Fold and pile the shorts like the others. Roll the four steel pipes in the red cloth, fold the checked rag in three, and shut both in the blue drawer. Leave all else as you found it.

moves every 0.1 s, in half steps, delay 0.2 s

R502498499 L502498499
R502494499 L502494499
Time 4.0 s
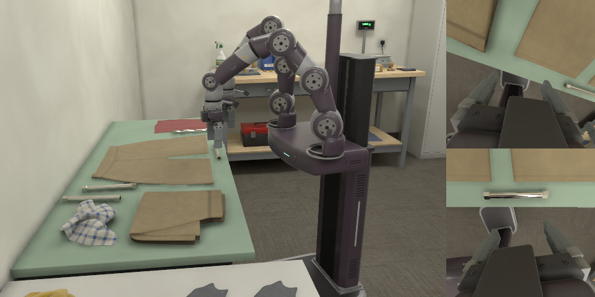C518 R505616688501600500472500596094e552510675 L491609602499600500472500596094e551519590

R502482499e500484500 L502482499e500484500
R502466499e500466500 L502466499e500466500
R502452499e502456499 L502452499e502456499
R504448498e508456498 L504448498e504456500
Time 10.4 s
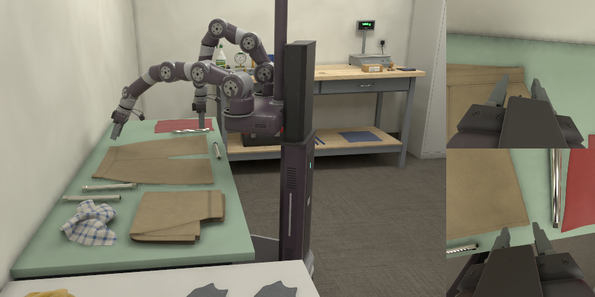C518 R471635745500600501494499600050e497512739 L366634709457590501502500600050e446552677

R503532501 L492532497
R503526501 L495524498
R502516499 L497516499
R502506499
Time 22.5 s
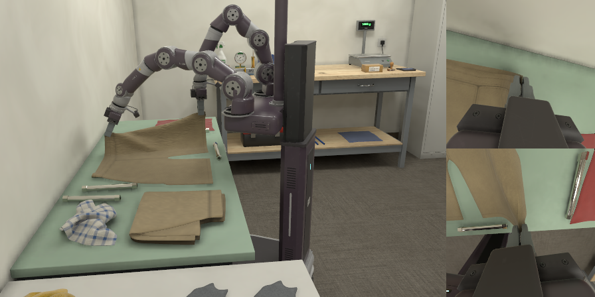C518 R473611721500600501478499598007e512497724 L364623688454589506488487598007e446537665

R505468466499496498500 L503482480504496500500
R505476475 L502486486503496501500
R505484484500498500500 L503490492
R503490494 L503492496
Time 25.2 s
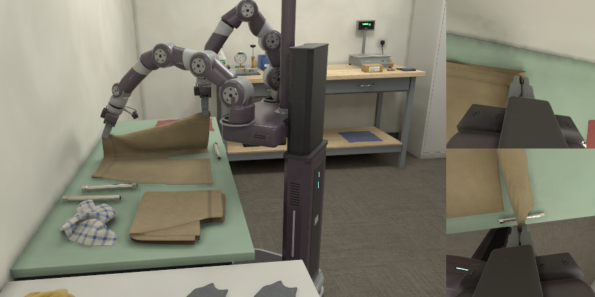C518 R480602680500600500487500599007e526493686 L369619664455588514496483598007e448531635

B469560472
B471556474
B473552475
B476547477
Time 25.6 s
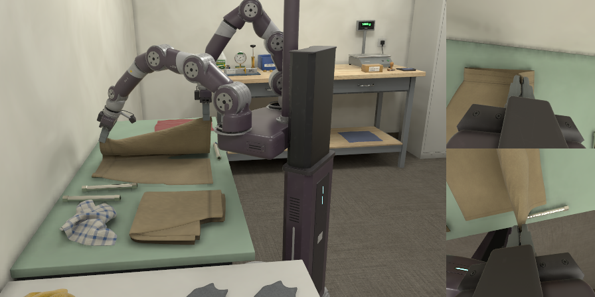C518 R483602656500600501495499600007e529493658 L370619650456588518505483598007e446531614

B479541480
B483533484
B487524488
B491516493
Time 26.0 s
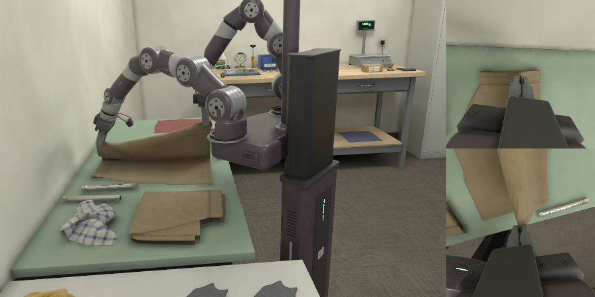C518 R483602638500600501502499600007e529493637 L370619640458588521511483598007e444532598

hold
hold
hold
hold
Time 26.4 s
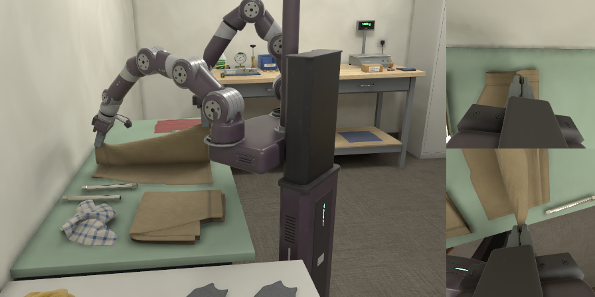C518 R483602633500600501504499600007e529493628 L370619637458588521513482598007e443531592

R503498496
hold
hold
hold
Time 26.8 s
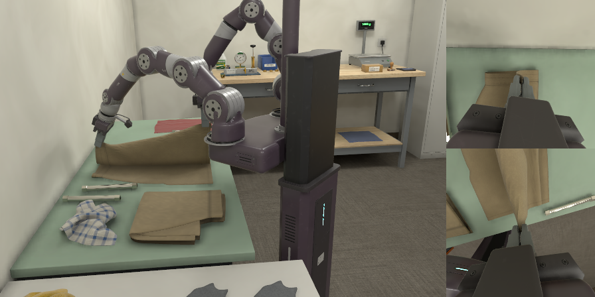C518 R483603634500600500504499600007e529493629 L370619637458588521513483598007e443531592

hold
hold
hold
hold
hold
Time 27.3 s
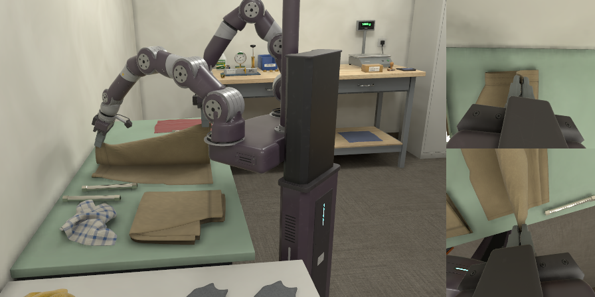C518 R483603634500600500504500600007e529493629 L370619637458588521513483598007e443531592

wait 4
R501494506 L502496504
R498490514501498502500 L501494511
R494484528505496504500 L499490521503500501500
R492480540505494506500 L497486529504498500500
R490474546505492506500 L497486533504498500500
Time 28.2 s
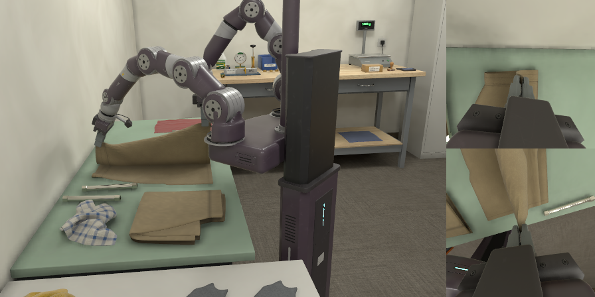C518 R482602635500600501503499600007e529493629 L370619638458588521513483598007e443532593

R488470551505492506500 L497486538504498500500
R486470555505492506500 L494484541505500502500
R488472554508492507500 L495486539505500502500
R489474549508492507500 L496486536506498499500
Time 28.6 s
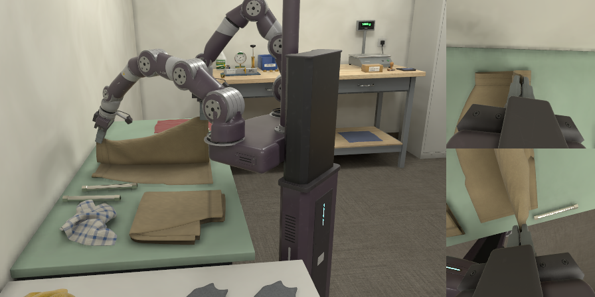C518 R480597644495600504498496600007e532491632 L369616645458588523511480597007e443534595

R490474541505494506500 L498486530
R493480531505496504500 L498490522503500501500
R497488520 L500494513503500501500
R499494507503498501500
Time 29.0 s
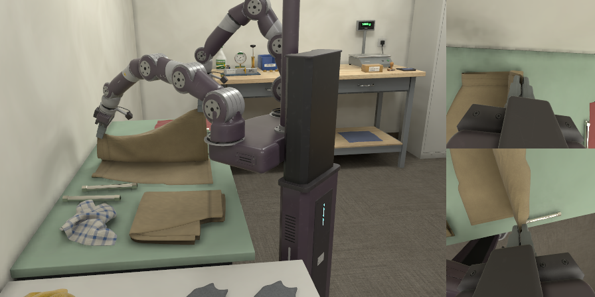C518 R477591655490599508492492599007e534491634 L368614653458587526510476597007e443538598

R502500499 L502498499
R502504495 L503500496
R503506492 L503502496
R503510489 L503504492
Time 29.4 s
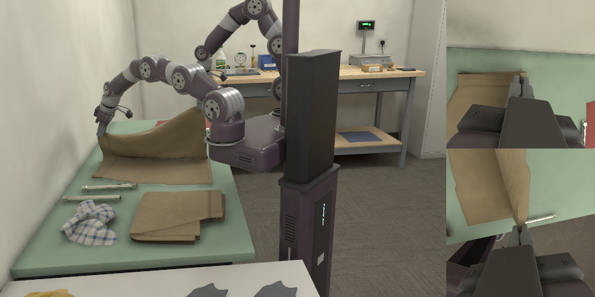C518 R476590658489599509491490599007e534490635 L368613655458587527510475596007e443539599

R504514482 L502508487
R505522475 L505512484
R506528472 L505514479
R505530470 L504516478
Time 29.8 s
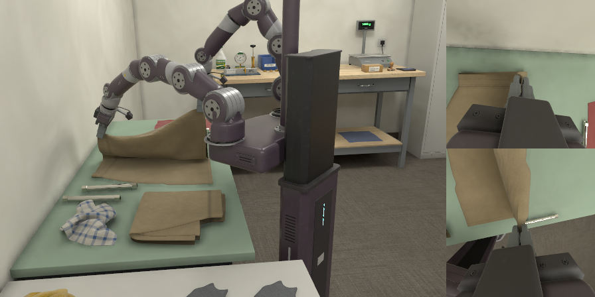C518 R476593655489599509491490599007e533491634 L368615654458587527510475596007e442539598

R503528471 L503516480
R504522478 L503512485
R506514486 L503506489
R504506491
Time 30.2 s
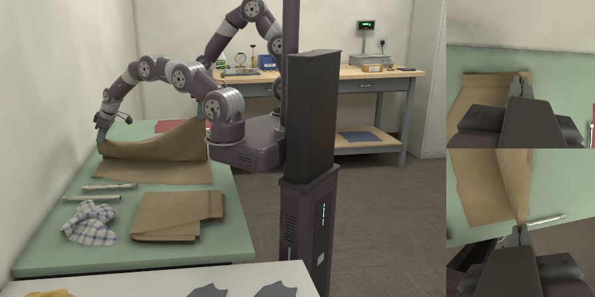C518 R477599649489599510491490599007e530493633 L368619649458587527510475596007e442538597

hold
hold
hold
hold
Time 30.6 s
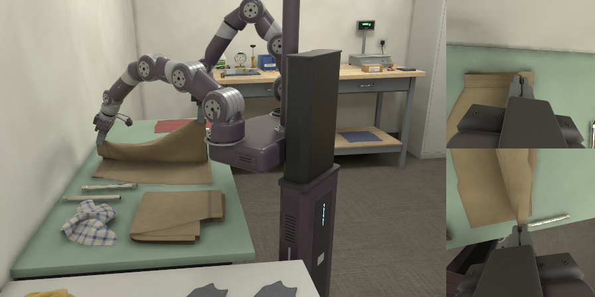C518 R477602647489599509491490599007e529493632 L368620648458587527510475596007e442538596

hold
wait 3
R503504496 L503500496
R504510491500498500500 L503502492503500501500
R506516481501496497500 L504506487504498500500
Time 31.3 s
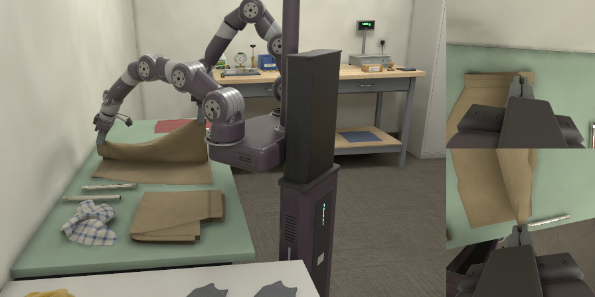C518 R477602647489599509491490599007e529493632 L368620648458587527510475596007e442538596

R507522474503496496500 L504510482506498499500
R507528467503494496500 L507512478508498498500
R508534464503494496500 L508514476508498498500
R510536463503494496500 L506516472508496498500
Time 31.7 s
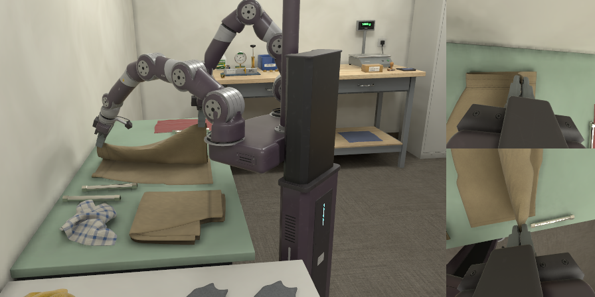C518 R478606643491599510488489599007e527495631 L369622645458586530509472595007e441537595

R509538461503494496500 L506518472508496498500
R509536461 L505516475508498498500
R508534464502498499500 L504514478508498498500
R509532466 L506514481508498498500
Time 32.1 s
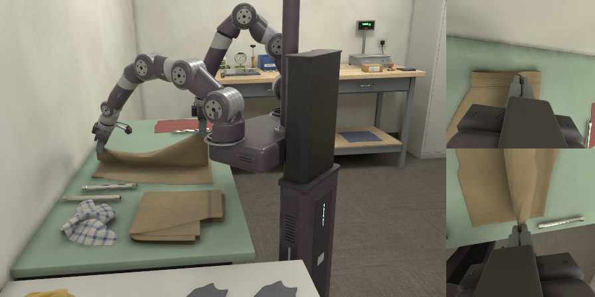C518 R479614635493599512483487598007e522498627 L369626640459585534507466594007e440536591

R507532467500498500500 L506512481508498498500
R507530467 L506512481508498498500
R507530467 L504512482508498498500
R507532467 L503514480509498495500
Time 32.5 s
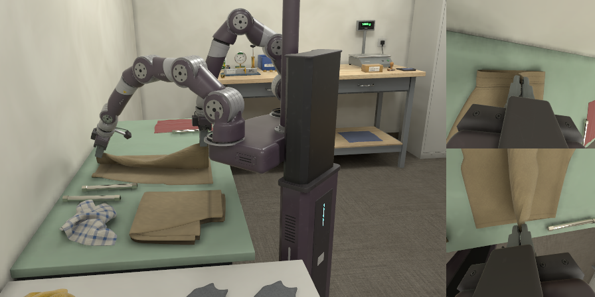C518 R480622628494599513482486597007e517503623 L370630635460583538505460592007e440538587

R507532467 L504514482509498495500
R508530469 L505514484507498496500
R507528469 L505512484506498499500
R508528471 L504512487
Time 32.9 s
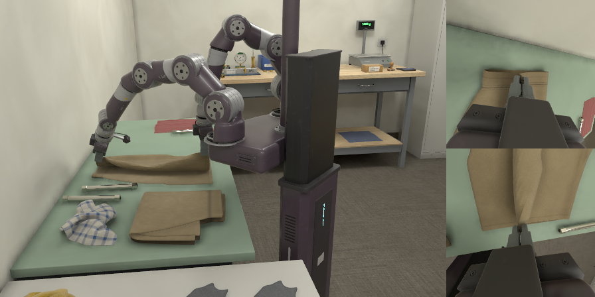C518 R481629621494599513482486597007e513508618 L370633631462582543502454589007e440542583

R507528474 L504512487502500499500
R506528477 L504514487
R505526475 L503514489
R506524477 L505514488
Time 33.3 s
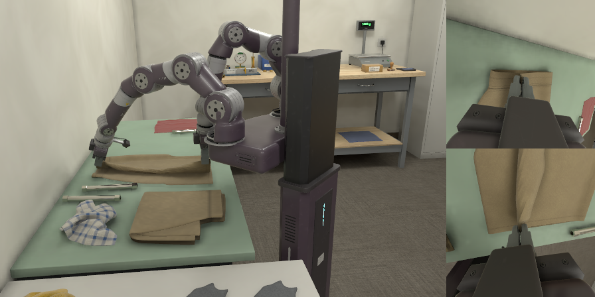C518 R482635615494599513482486597007e511513613 L371637628462581545501452588007e440545580

R506520481 L503512489
R504510491 L503508492
R504502498 L503506494
hold
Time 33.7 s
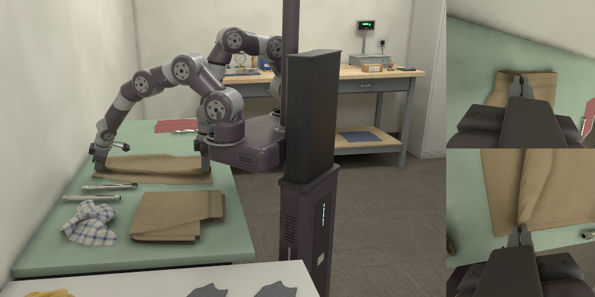C518 R482640610494599513482486597007e509518610 L371640626462581545501452588007e440548579

hold
hold
R501498502500500500505 L504498498500500500505
R501496502500500500516 L504498495500500500517
R502494504 L503498492
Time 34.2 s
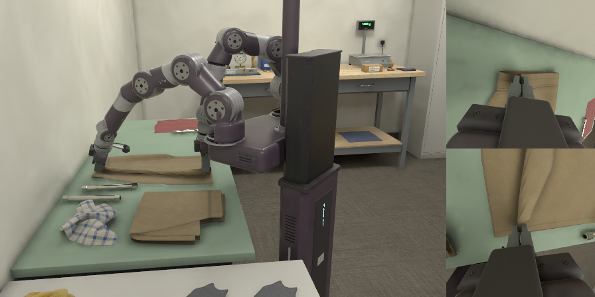C518 R482640610494599513482486597007e509518609 L371641625462581545501452588007e440549579

R500492504500500500512 L503500489500500500511
R500492504 L504500487
R500492504501500502504 L504498487500500500504
R500490500 L505498484
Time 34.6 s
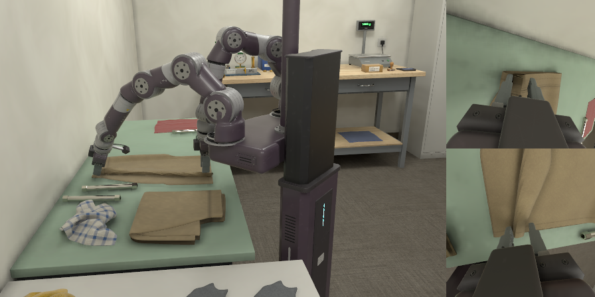C518 R482639611494599513482486597035e509517610 L371641623462581545501452588035e441549578

R501490497500500500504 L504496482500498500504
R500490496 L505492479
R498488496500500500503 L506490477500500500504
R497488495 L506490477
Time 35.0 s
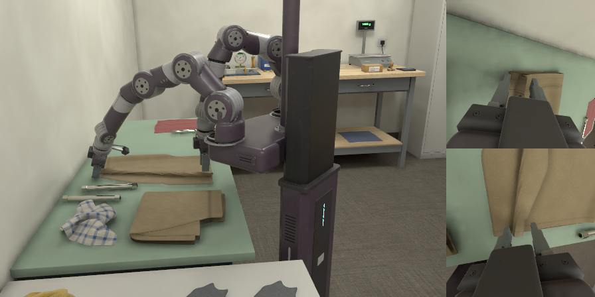C518 R482637611494599513482486597043e510516610 L371641620462581545500452588043e441548576

R497486495500500500504 L506488477500500500503
R498486496 L505486479
R497484499 L503484485
R496478502 L505478488
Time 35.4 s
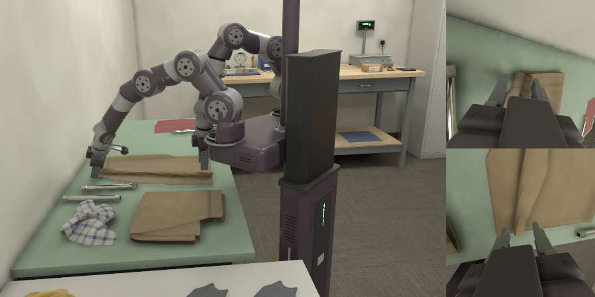C518 R481635610494599513482486597050e510514610 L372639614462581545500452588049e442546572

R497472504 L507470492
R496466505 L508460494
R493462508 L510452493
R494462510 L511450494
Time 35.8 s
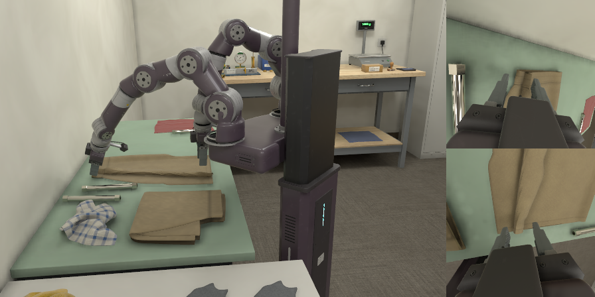C518 R479630610494599513482486597050e512511611 L373634612462581545500452588049e444542571

R494464510 L510452497
R497472508 L508462498
R498482505 L506474499
R502490504 L504486500
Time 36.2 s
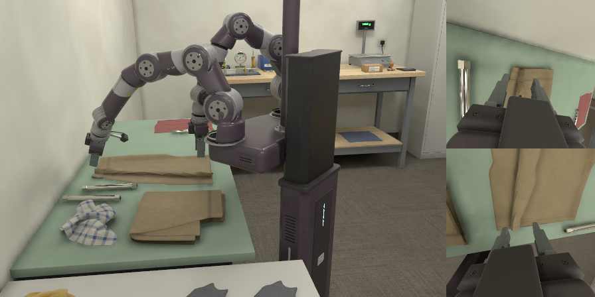C518 R477623612494599513482486597050e515506613 L374624611462581545500452588049e446534569

hold
hold
hold
hold
hold
